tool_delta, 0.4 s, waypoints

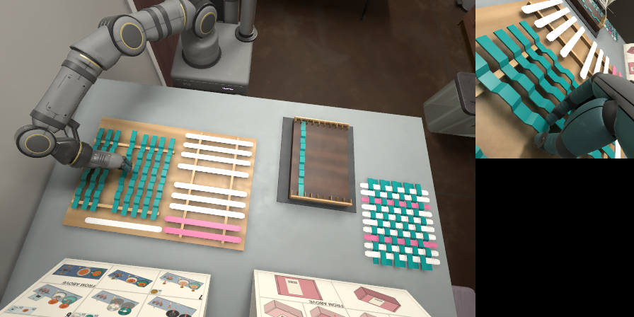R -303 655 195, 1 100 0, 99 -1 -13, 5, tips 13 26 104, 13 51 105, 5 37 61. Base. Camera 690, 4 94 33, 100 -5 0

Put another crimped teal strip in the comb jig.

R500500477500500500497t500502499i500498499m500500500 B500500500
